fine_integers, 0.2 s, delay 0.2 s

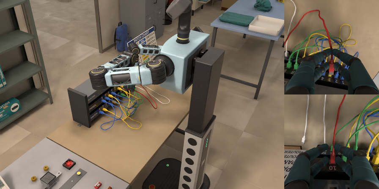R 452 -137 153, 0 0 -100, -4 100 0, 11, tips 18 -15 130, 19 13 130, -19 15 130, -19 -15 130. L 347 67 219, 0 0 -100, -26 97 0, 0, tips 19 8 132, 19 -7 132, -19 -11 130, -19 12 131. Base. Camera -485 1237 1219, 43 -68 -59, -84 -54 0
45214,-13705,15311,-682,31401,17,1107,1839,-1464,13050,1857,1263,12975,-1857,1544,13039,-1857,-1470,12995,34683,6669,21880,4075,-31134,-9,0,1858,762,13168,1857,-701,13199,-1857,-1124,13050,-1857,1171,13095,0,0,0

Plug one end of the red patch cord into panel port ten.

42593,-22789,13589,2246,31319,-25,2765,1889,-2243,13085,1857,2220,13127,-1857,2153,13062,-1857,-2117,13124,36584,3237,21846,2807,-31273,3,0,1847,-2485,10810,1857,3768,9123,-1857,3164,9570,-1857,-3143,9512,-19,-1,-3
